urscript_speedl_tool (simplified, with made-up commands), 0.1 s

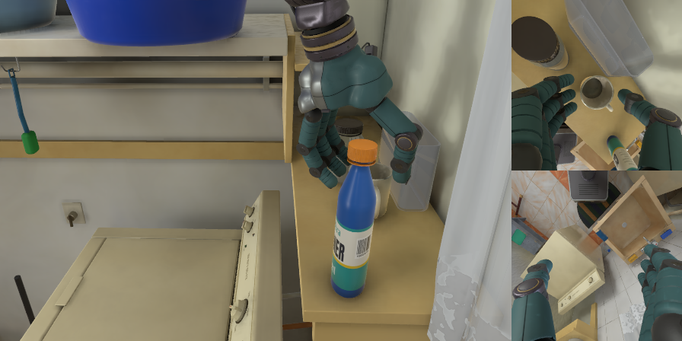R -313 193 -261, 0 100 0, 74 0 67, 202, tips 0 -119 232, 37 116 235, 0 116 235, -37 116 235. L 202 331 681, 36 93 10, 73 -21 -65, 97, tips 0 64 231, 37 -61 235, 0 -62 235, -37 -61 234. Camera 425, -1 44 90, 100 1 0

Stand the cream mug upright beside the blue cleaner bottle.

right: speedl(in_tool([0.000, -0.001, 0.000, 0.00, 0.00, 0.00]), a=5)
right: rq_move(0)
right: set_thumb([0.000, 0.000, 0.000])
right: set_index([0.000, 0.000, 0.000])
right: set_middle([0.000, 0.000, 0.000])
right: set_ring([0.000, 0.000, 0.000])
left: speedl(in_tool([-0.021, -0.015, 0.077, 0.00, 0.00, 0.00]), a=5)
left: rq_move(132)
left: set_thumb([0.000, 0.000, 0.000])
left: set_index([0.000, 0.000, 0.000])
left: set_middle([0.000, 0.000, 0.000])
left: set_ring([0.000, 0.000, 0.000])
